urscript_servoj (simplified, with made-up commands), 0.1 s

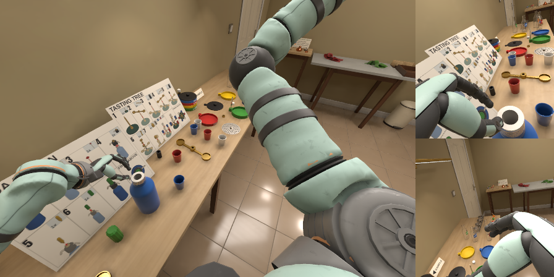R joints 104 30 69 83 -3 -115 54, 500 -578 618, 80 24 -56, 29 -96 1, 81, tips 13 -10 103, 18 89 104, 3 90 105. L joints 49 36 -41 109 70 -73 76, 484 3 221, -11 -49 -86, -95 32 -6, 35, tips 17 -25 103, 18 -55 106, 3 -90 105. Torso joints 308. Base. Head -32 39. Camera 100 -46 644, 62 -41 -67, -52 -85 3
right: servoj([1.8115, 0.5260, 1.2079, 1.4551, -0.0559, -2.0010, 0.9506])
right: rq_move(0)
right: set_thumb([0.013, -0.010, 0.103])
right: set_index([0.018, 0.089, 0.104])
right: set_middle([0.003, 0.090, 0.105])
left: servoj([0.8600, 0.6279, -0.7162, 1.8953, 1.2269, -1.2797, 1.3225])
left: rq_move(144)
left: set_thumb([0.017, -0.025, 0.103])
left: set_index([0.018, -0.055, 0.106])
left: set_middle([0.003, -0.090, 0.105])
set_torso([0.308])
set_base([0.000, 0.000, 0.0000])
set_head([-0.5528, 0.6730])

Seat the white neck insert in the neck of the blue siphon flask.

right: servoj([1.8102, 0.5259, 1.2082, 1.4542, -0.0558, -1.9998, 0.9506])
left: servoj([0.8601, 0.6123, -0.7250, 1.8932, 1.2098, -1.2822, 1.3338])
left: rq_move(142)
left: set_index([0.018, -0.056, 0.105])
left: set_middle([0.003, -0.089, 0.106])
set_base([0.000, 0.000, -0.0002])
